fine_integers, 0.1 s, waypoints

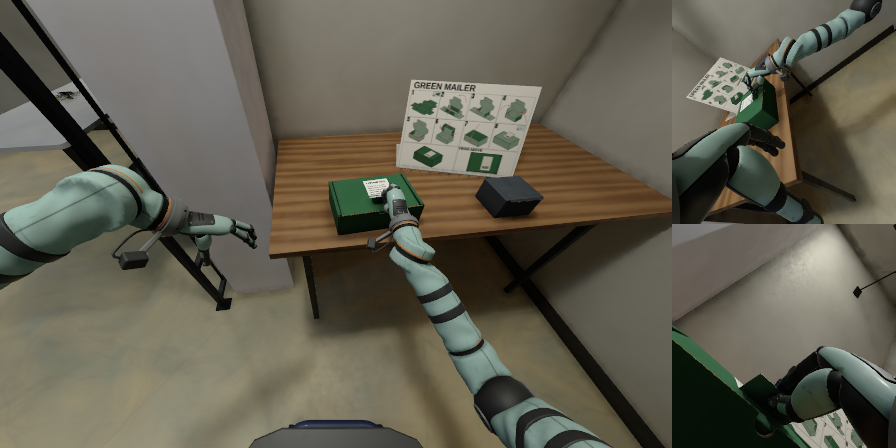R 676 -136 878, 84 8 -53, 53 -2 85, 0, tips 13 35 104, 18 41 105, 4 44 105. L 468 216 906, 0 0 -100, -50 87 0, 80, tips 13 7 104, 18 -86 105, 3 -85 105. Base. Head 0 34. Camera 200 1 1280, 68 0 -73, 0 -100 0
67612,-13605,87849,16096,16497,9713,0,1281,3495,10353,1752,4116,10487,373,4419,10491,46801,21581,90553,8077,-30347,-27,7968,1307,663,10446,1769,-8585,10502,304,-8546,10490,0,0,0,-17,5950

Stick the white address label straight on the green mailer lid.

68012,-13606,88049,17032,17590,8341,0,1234,3439,10356,1761,4125,10492,372,4422,10496,46785,21522,90562,8078,-30328,-4,7943,1293,657,10449,1761,-8539,10479,302,-8558,10491,-49,88,-5,55,5943
